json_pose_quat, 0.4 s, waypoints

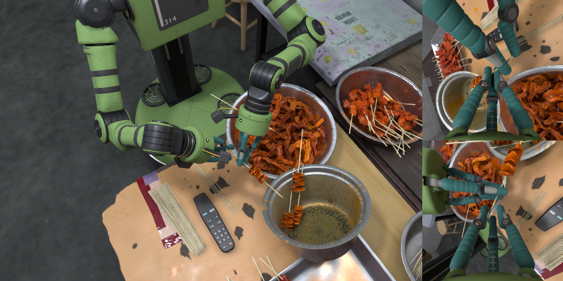R 492 -80 708, 10 64 -76, 91 -38 -20, 20. L 529 -57 692, 37 -52 -77, -93 -15 -35, 6. Camera 855 -255 1504, -45 17 -87, 48 87 -8
{"right": {"position": [0.492, -0.080, 0.708], "rotation": [0.264, -0.798, -0.493, -0.226], "gripper": 0.020}, "left": {"position": [0.529, -0.057, 0.692], "rotation": [0.063, 0.679, -0.650, 0.335], "gripper": 0.006}}

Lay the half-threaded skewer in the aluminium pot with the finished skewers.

{"right": {"position": [0.450, -0.146, 0.743], "rotation": [0.249, -0.831, -0.433, -0.246]}, "left": {"position": [0.557, -0.057, 0.696], "rotation": [0.045, 0.720, -0.601, 0.344], "gripper": 0.000}}
